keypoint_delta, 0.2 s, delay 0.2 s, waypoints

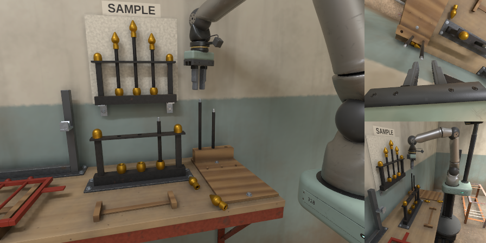R 60 23 770, -2 100 3, -74 1 -68, 27. Base. Camera 312, 0 19 98, 100 1 0

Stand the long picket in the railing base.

R502520513506500493507500493 B501500500
